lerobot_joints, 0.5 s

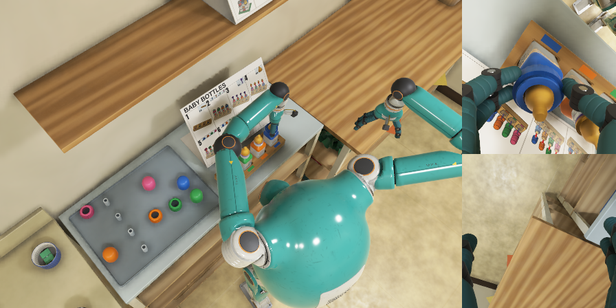R joints 84 146 -58 135 128 -96 -26, 151 -429 281, 0 0 -100, 75 66 0, 126, tips 0 -75 146, 12 74 147, -12 74 147. L joints 107 4 -75 57 -83 89 -148, 423 -175 133, -2 -1 -100, -74 68 0, 41, tips 0 30 145, 12 -25 145, -12 -31 146. Torso joints 486. Base. Camera -221 445 1453, 41 -27 -87, -52 -85 2
{"right_j1.pos": 84.5, "right_j2.pos": 146.0, "right_j3.pos": -57.8, "right_j4.pos": 135.5, "right_j5.pos": 128.2, "right_j6.pos": -95.5, "right_j7.pos": -26.4, "right_grip.pos": 100, "right_thumb_x.pos": 0.0, "right_thumb_y.pos": -74.9, "right_thumb_z.pos": 145.6, "right_index_x.pos": 11.5, "right_index_y.pos": 73.6, "right_index_z.pos": 146.7, "right_middle_x.pos": -11.5, "right_middle_y.pos": 73.6, "right_middle_z.pos": 146.7, "left_j1.pos": 106.6, "left_j2.pos": 3.6, "left_j3.pos": -74.7, "left_j4.pos": 57.3, "left_j5.pos": -83.2, "left_j6.pos": 89.0, "left_j7.pos": -147.6, "left_grip.pos": 33, "left_thumb_x.pos": 0.0, "left_thumb_y.pos": 30.4, "left_thumb_z.pos": 145.3, "left_index_x.pos": 11.5, "left_index_y.pos": -25.4, "left_index_z.pos": 145.3, "left_middle_x.pos": -11.5, "left_middle_y.pos": -30.8, "left_middle_z.pos": 146.0, "t1.pos": 485.9, "forward.pos": 0.0, "left.pos": 0.0, "turn_left.pos": 0.0}

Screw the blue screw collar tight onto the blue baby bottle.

{"right_j1.pos": 84.5, "right_j2.pos": 146.1, "right_j3.pos": -57.8, "right_j4.pos": 135.5, "right_j5.pos": 128.2, "right_j6.pos": -95.5, "right_j7.pos": -26.4, "right_grip.pos": 100, "right_thumb_x.pos": 0.0, "right_thumb_y.pos": -74.9, "right_thumb_z.pos": 145.6, "right_index_x.pos": 11.5, "right_index_y.pos": 73.6, "right_index_z.pos": 146.8, "right_middle_x.pos": -11.5, "right_middle_y.pos": 73.6, "right_middle_z.pos": 146.8, "left_j1.pos": 106.3, "left_j2.pos": 3.5, "left_j3.pos": -74.7, "left_j4.pos": 56.9, "left_j5.pos": -82.9, "left_j6.pos": 89.3, "left_j7.pos": -150.5, "left_grip.pos": 42, "left_thumb_x.pos": 0.0, "left_thumb_y.pos": 37.1, "left_thumb_z.pos": 145.4, "left_index_x.pos": 11.5, "left_index_y.pos": -32.9, "left_index_z.pos": 145.4, "left_middle_x.pos": -11.5, "left_middle_y.pos": -37.3, "left_middle_z.pos": 146.1, "t1.pos": 485.9, "forward.pos": 0.0, "left.pos": 0.0, "turn_left.pos": 0.0}
